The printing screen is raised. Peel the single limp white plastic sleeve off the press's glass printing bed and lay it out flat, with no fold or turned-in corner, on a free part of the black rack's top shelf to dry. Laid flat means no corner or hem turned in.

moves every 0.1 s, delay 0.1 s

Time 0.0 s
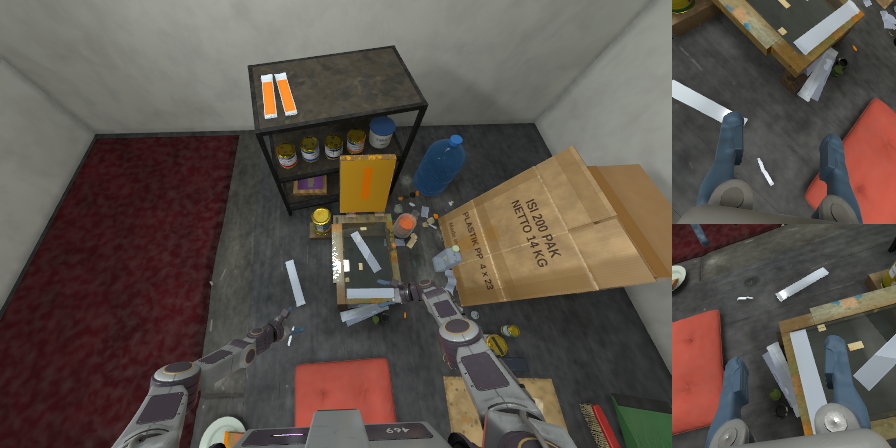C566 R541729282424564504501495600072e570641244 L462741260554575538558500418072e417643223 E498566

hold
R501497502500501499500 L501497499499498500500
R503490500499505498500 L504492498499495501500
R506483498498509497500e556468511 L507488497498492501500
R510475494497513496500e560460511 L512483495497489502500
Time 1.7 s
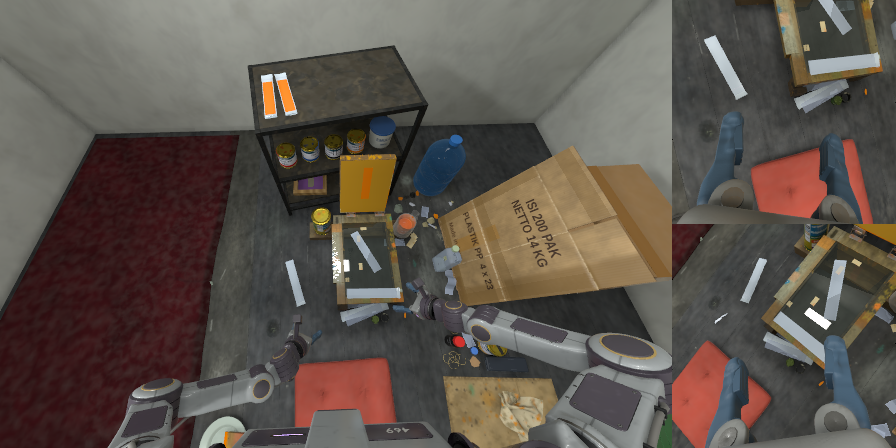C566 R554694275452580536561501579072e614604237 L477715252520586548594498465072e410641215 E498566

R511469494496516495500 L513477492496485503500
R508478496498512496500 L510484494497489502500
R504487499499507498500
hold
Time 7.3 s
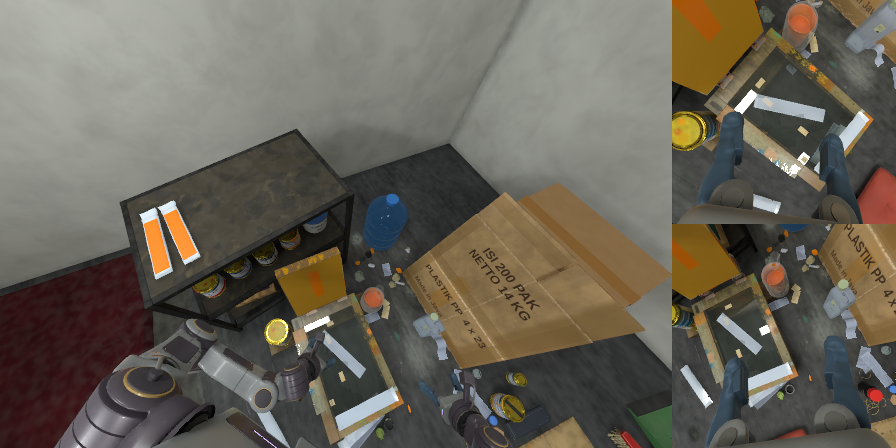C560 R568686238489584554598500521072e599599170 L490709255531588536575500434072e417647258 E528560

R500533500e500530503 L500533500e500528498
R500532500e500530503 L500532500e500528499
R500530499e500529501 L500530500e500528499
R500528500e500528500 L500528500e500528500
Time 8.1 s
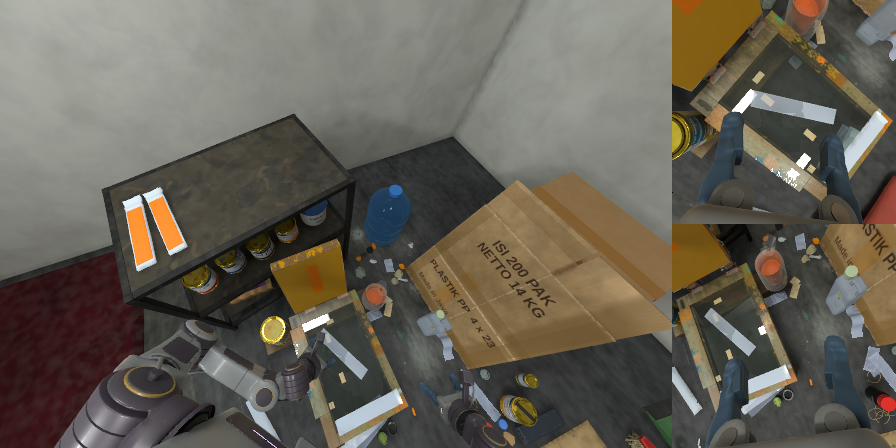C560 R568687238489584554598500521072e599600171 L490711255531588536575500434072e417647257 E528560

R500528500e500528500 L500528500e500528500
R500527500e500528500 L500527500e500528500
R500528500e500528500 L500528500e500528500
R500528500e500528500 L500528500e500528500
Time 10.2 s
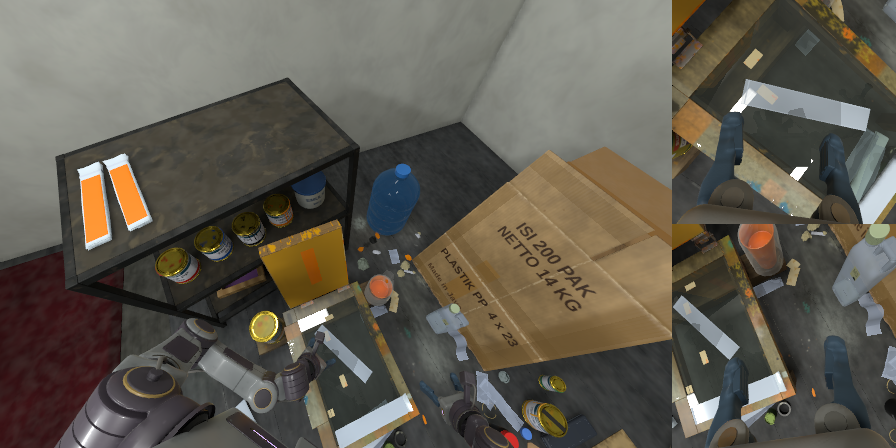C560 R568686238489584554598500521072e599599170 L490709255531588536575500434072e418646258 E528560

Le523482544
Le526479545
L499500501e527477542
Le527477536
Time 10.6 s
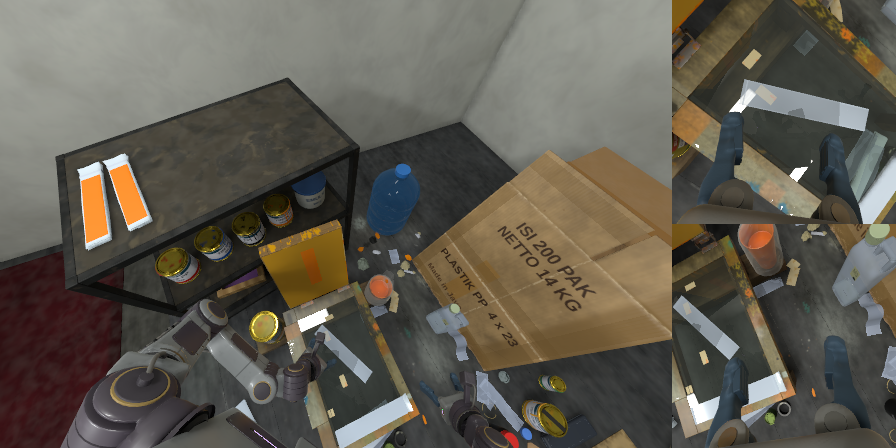C560 R568686238489584554598500521072e599599170 L490709255531588536575500434072e424642270 E528560

Le526477531
Le526479526
Le526481521
Le527482517
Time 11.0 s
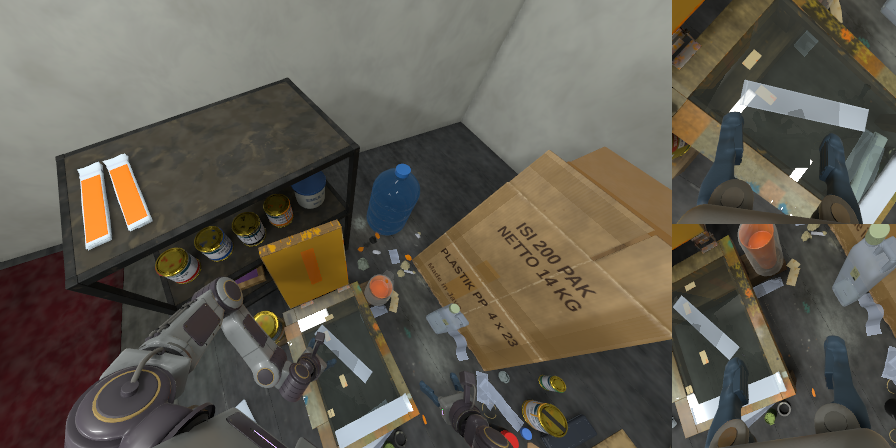C560 R568686238489584554598500521072e599599170 L490709255531588536575500434072e433635281 E528560

L499500500e528484513
Le530485509
Le529488506
hold
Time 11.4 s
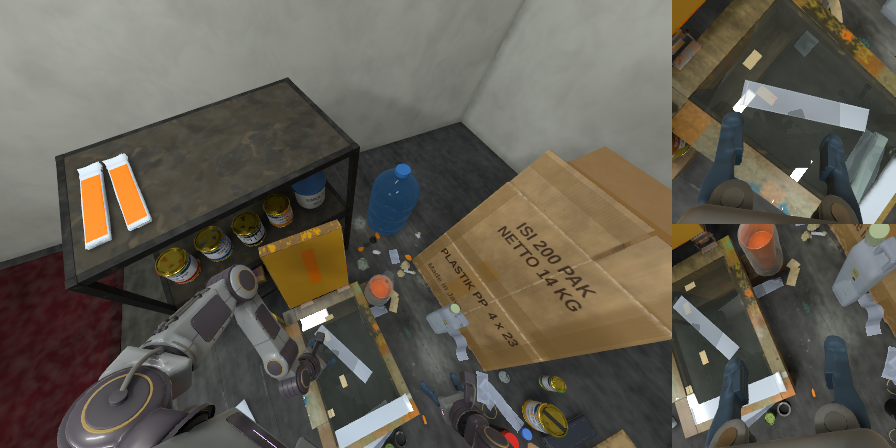C560 R568686238489584554598500521072e599599170 L490709255532588536575500434072e443629286 E528560

hold
hold
L499500500
hold
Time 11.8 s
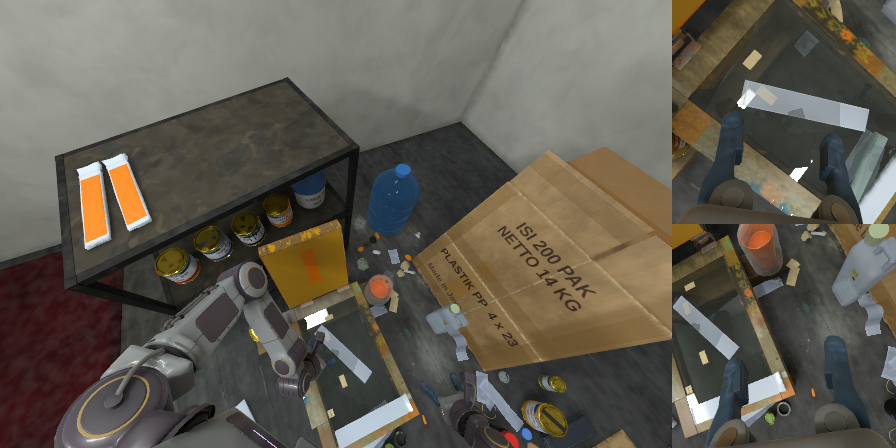C560 R568685238489584554598500521072e599599170 L490709255531588536575500434072e448627286 E528560

hold
L504511504
L507522508
L511535514500499500500
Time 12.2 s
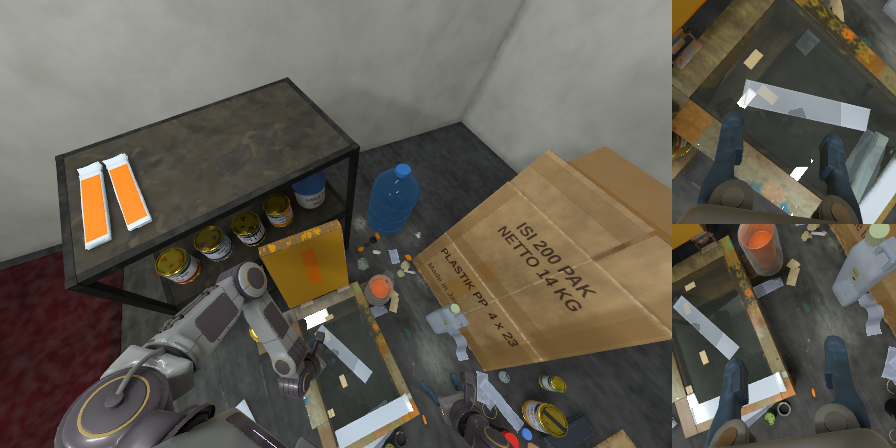C560 R568685238489584554598500521072e599599170 L490709256531588535575500434072e448627286 E528560

L513542517
L514543518e519510484
L512541517e517512483
L511534514500499499500e513511484
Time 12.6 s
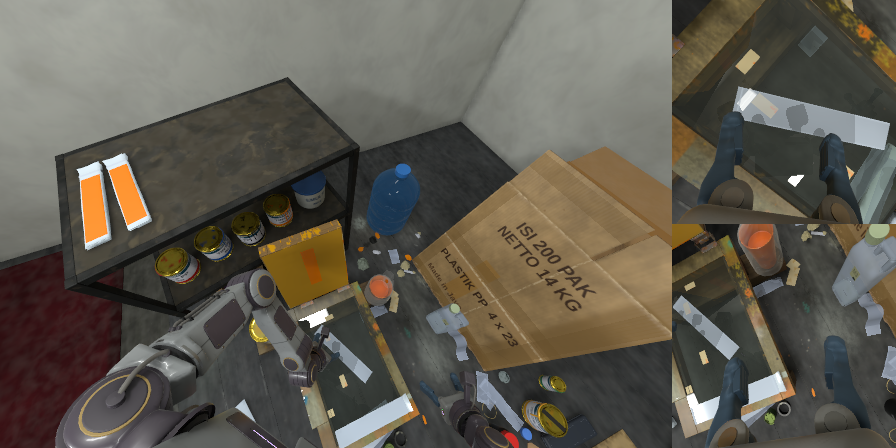C560 R568685238489584554598500521072e599599170 L493722260530588536576501435072e453630283 E528560

L508527511
L505517507
hold
L501503502
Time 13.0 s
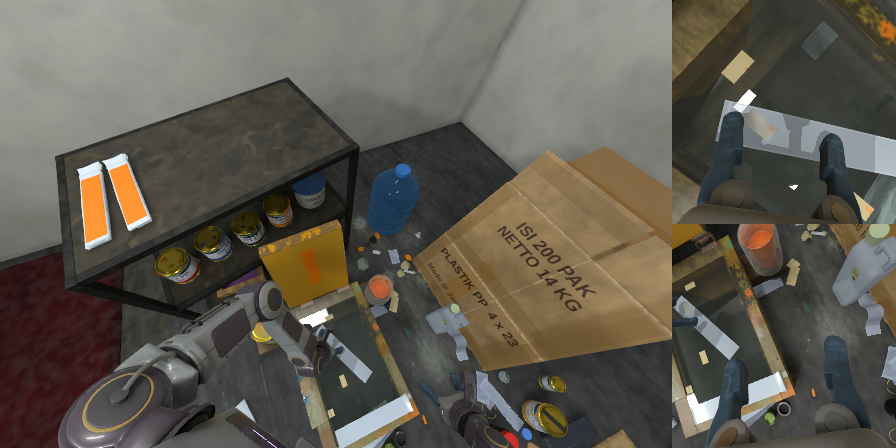C560 R568686238489584554598500521072e599599170 L496731264530588536577500436072e457633278 E528560

hold
hold
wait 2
L500502501
L499503502
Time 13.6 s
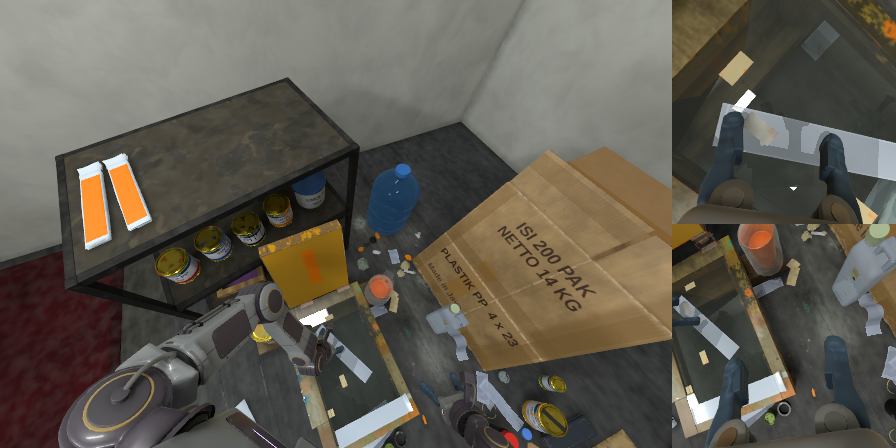C560 R568686238489584554598500521072e599599170 L497732265531588536577500436072e457634277 E528560

L499504502
L499504502
L499505502
L500505501
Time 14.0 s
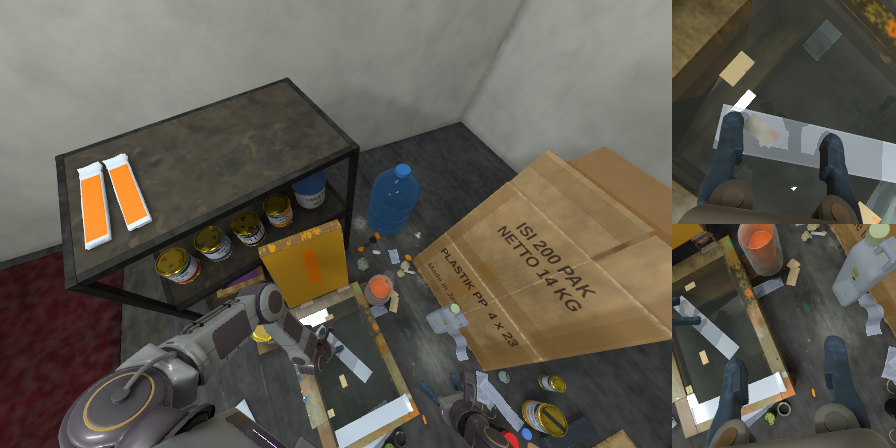C560 R568686238489584554598500521072e599599170 L496733265531588536577500436072e457634277 E528560

L500505500
L500505500
L500505500
L500500500
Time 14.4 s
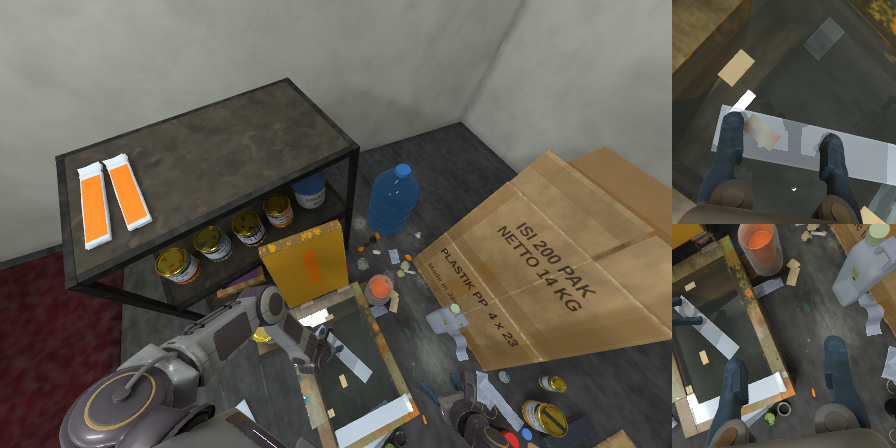C560 R568686238489584554598500521072e599599170 L496734266531588536577500436072e457635276 E528560

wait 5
L500501500500500500495
L500501500499500500490
L500501500499500500490
L500500500500500500490
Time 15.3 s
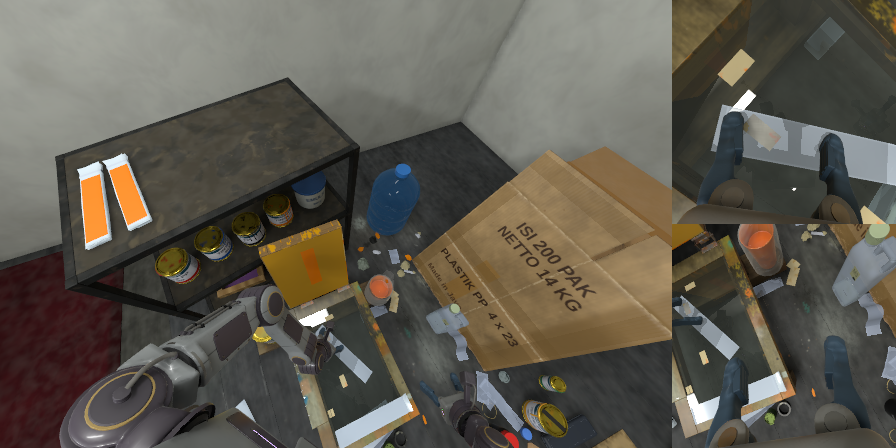C560 R568686238489584554598500521072e599599170 L496734265531588536577500436072e457635276 E528560

L500500500500500500490
L500500499500500500490
L499501499500500500490
L499501500500500500490
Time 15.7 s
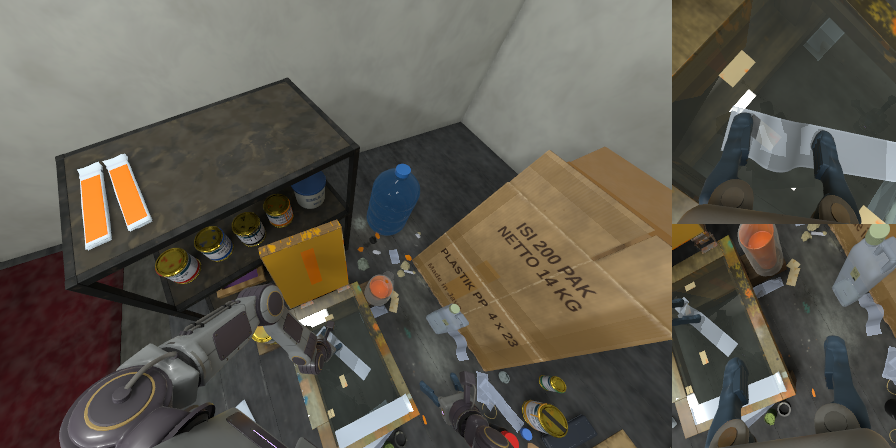C560 R568686238489584554598500521072e599599170 L496734266530588536577500436054e457635277 E528560

L498502501500500500490
L498502501500500500490
L498502501500500500490
L498502501499500500490
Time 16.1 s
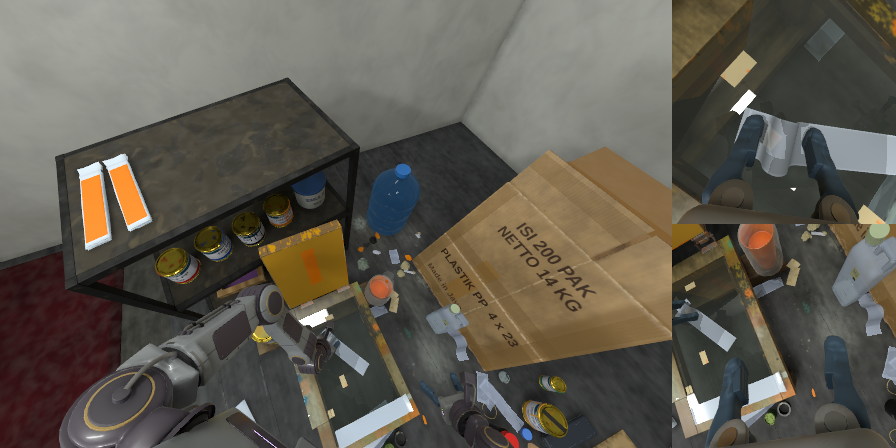C560 R568686238489584554598500521072e599599170 L496734266530588536577500436035e457634277 E528560

L499502500499500501490
L499499502500500501490
L503485508500500500490
L508464518
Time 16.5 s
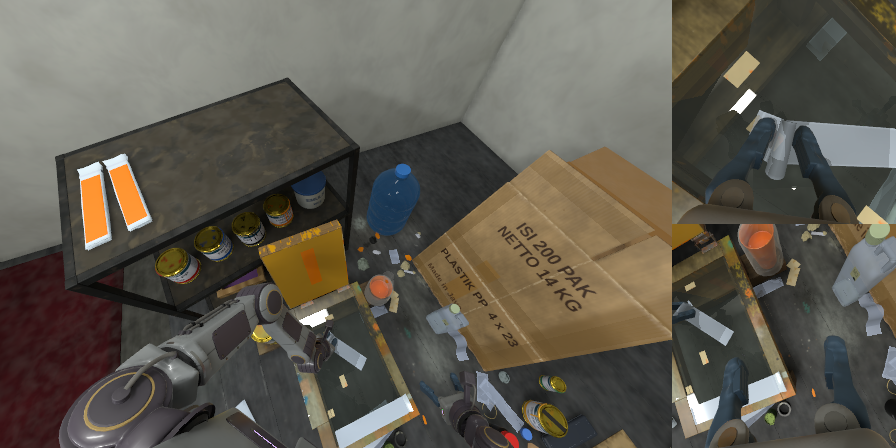C560 R568686238489584554598500521072e599599170 L496734266530588536577500436016e457634277 E528560

L515435533
L522409547501500499500e479444547
L528385558e475433546
L531369563e479426539
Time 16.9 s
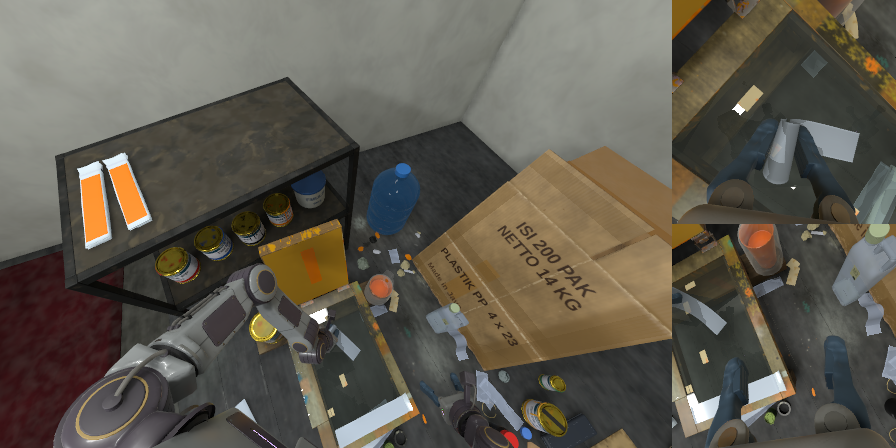C560 R568686238488584554598500521072e599599170 L499718274530588536577500436011e453624287 E528560

L528359564502500499500e483418531
L522353562503499499500e486413522
L512349558504496499500e487400511
L503347553504493500500e485386497
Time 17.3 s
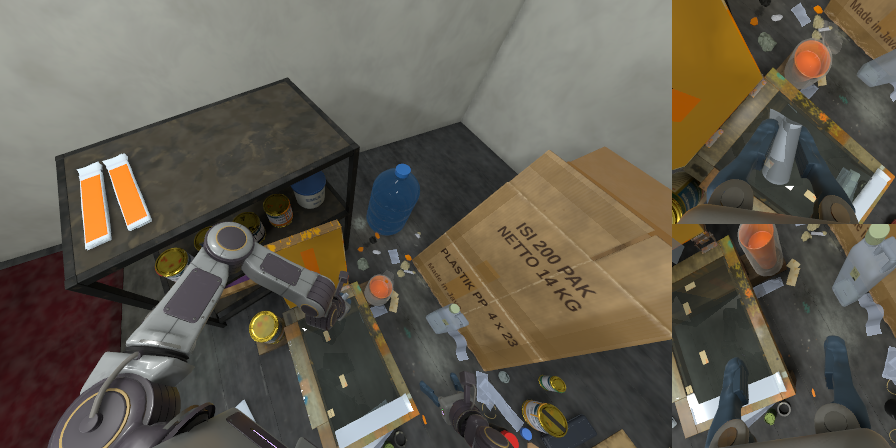C560 R568686238488584554598500521072e599599170 L508677293532587536576498435011e446600298 E528560

L495345547503490500500e480377480
L489344541503489500500e475380463
L484344538502488500500e472391448
L480346541502488500500e478408439
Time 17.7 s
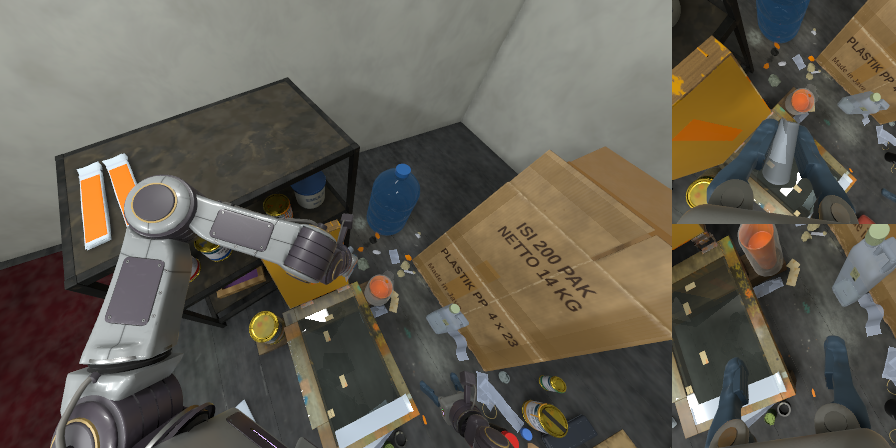C560 R568685238488584554598500521072e599599170 L508630309530586542581500442011e440565296 E528560

L471356555503485502500e495426438
L462371572504482504500e520444442
L452399583505479506500e538466458
L444426588506478508500e553488475
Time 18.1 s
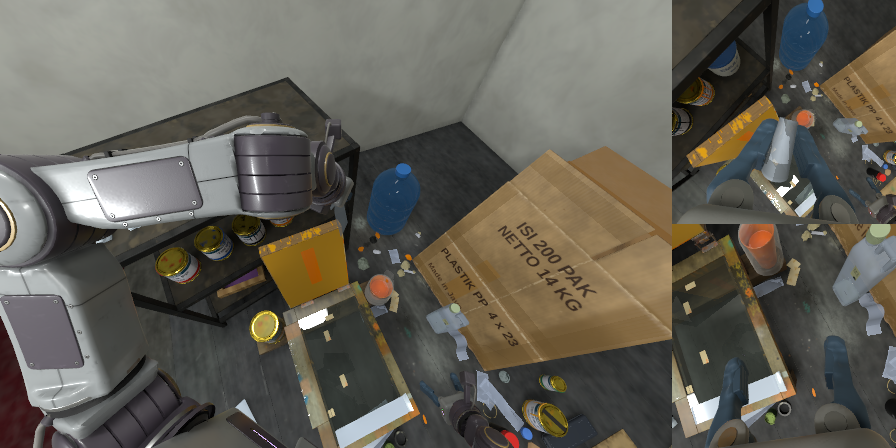C560 R568686238488584554598500521072e599599170 L500586325522585547589503454011e436539278 E528560

L434451585507479510500e555507496
L412480575506481513500e528514511
L390507561504484516500e492515521
L376533543501487517500e456510521
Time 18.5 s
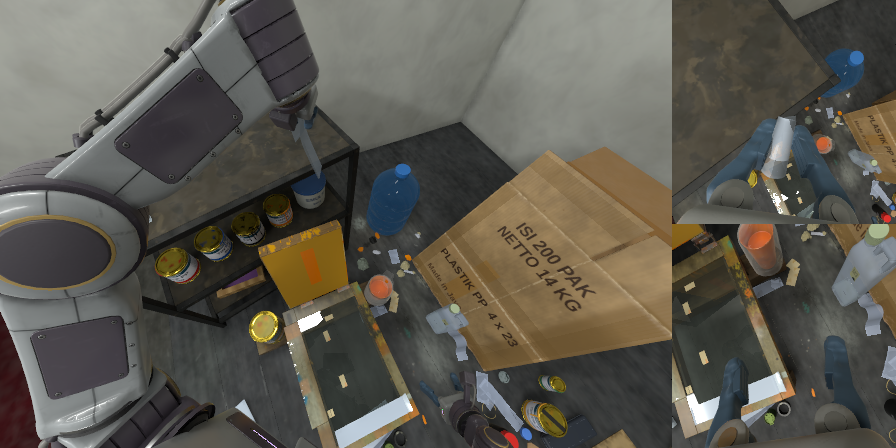C560 R568686238489584554598500521072e599599170 L480569351502585553596513475011e451538274 E528560

L374549527498489517500e438508517
L386553515497491514500
L403549508497492512500
L425541505497494509500
